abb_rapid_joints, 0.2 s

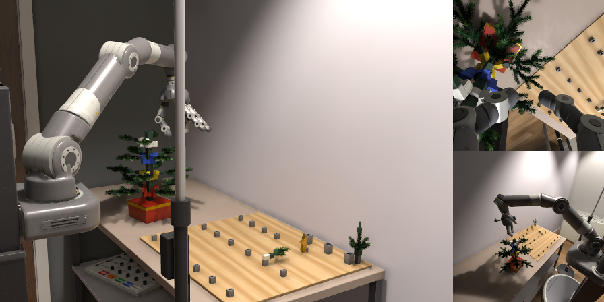R joints -34 45 10 52 -51 116 48, 578 382 1092, -9 -20 -98, 72 -69 8, 26, tips 0 -26 175, 30 123 159, 0 23 178, -30 122 160. Torso joints 738. Base. Camera -204 -1408 1436, 48 85 -21, 87 -49 1
MoveAbsJ [-34.5,45.2,9.6,52.0,-50.8,116.2,47.8], vmax, fine, tool0;
g_MoveTo 25.7;
Set_thumb [0.0,-25.6,175.3];
Set_index [30.3,122.7,158.8];
Set_middle [0.0,23.4,177.9];
Set_ring [-30.3,121.8,159.6];
Set_torso [738.5];
Set_base [0.0,0.0,0.0];

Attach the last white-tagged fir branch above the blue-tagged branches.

MoveAbsJ [-30.6,45.2,8.1,54.7,-48.9,114.5,49.6], vmax, fine, tool0;
Set_thumb [0.0,-25.8,175.3];
Set_index [30.3,125.2,156.4];
Set_middle [0.0,22.9,177.9];
Set_ring [-30.3,124.8,156.6];
Set_base [-0.1,0.0,0.0];
